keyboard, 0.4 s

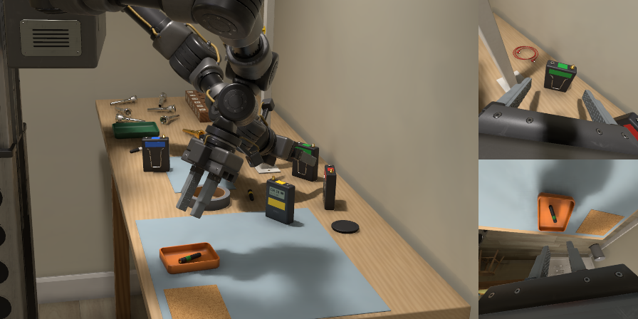R -77 569 1352, -40 85 -34, 65 0 -76, 32. L 140 611 1782, 57 48 67, 76 0 -65, 100. Base. Camera 1463, 1 33 94, 100 -2 0

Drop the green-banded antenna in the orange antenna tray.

R> d4 r18 w4 L> a8 r13 s8
